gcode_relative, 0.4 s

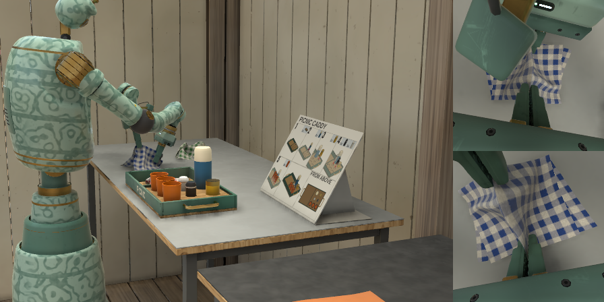R 410 27 33, -41 0 -91, -2 100 1, 3. L 339 16 101, 20 0 -98, 1 -100 0, 2. Base. Camera -256 -2447 556, 36 91 -19, 93 -37 0

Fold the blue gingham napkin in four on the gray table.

T1 G91 G1 X4.7 Y-0.4 Z9.8 A-0.2 B-3.1 C0.0 S2.8
T2 G91 G1 X-0.1 Y1.4 Z1.5 A0.0 B0.0 C0.0 S0.8
